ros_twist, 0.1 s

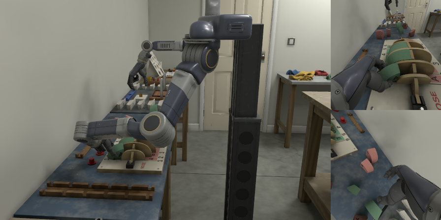R 414 -456 202, -24 -9 -97, 91 34 -26, 61, tips 15 9 125, 23 84 125, 6 85 125, -10 40 66, -21 39 60. L 433 111 25, -45 -28 -85, -38 92 -10, 21, tips 16 -27 124, 24 -63 126, 6 -63 126, -10 -42 56, -22 -42 50. Base. Camera 114 1268 553, 8 -96 -27, -100 -8 -1

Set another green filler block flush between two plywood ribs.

right_twist: {linear: {x: 0.000, y: 0.000, z: 0.000}, angular: {x: 0.00, y: 0.00, z: 0.00}}
right_gripper: {position: 0.061}
right_thumb: {thumb_x: 0.000, thumb_y: 0.000, thumb_z: 0.000}
right_index: {index_x: 0.000, index_y: 0.000, index_z: 0.000}
right_middle: {middle_x: 0.000, middle_y: 0.000, middle_z: 0.000}
right_ring: {ring_x: 0.000, ring_y: 0.000, ring_z: 0.000}
right_little: {little_x: 0.000, little_y: 0.000, little_z: 0.000}
left_twist: {linear: {x: 0.000, y: 0.000, z: 0.000}, angular: {x: 0.00, y: 0.00, z: 0.00}}
left_gripper: {position: 0.024}
left_thumb: {thumb_x: 0.004, thumb_y: 0.019, thumb_z: 0.001}
left_index: {index_x: 0.003, index_y: -0.017, index_z: 0.000}
left_middle: {middle_x: 0.001, middle_y: -0.021, middle_z: 0.001}
left_ring: {ring_x: 0.000, ring_y: 0.000, ring_z: 0.000}
left_little: {little_x: 0.000, little_y: 0.000, little_z: 0.000}
cmd_vel: {linear: {x: 0.000, y: 0.000}, angular: {z: 0.00}}
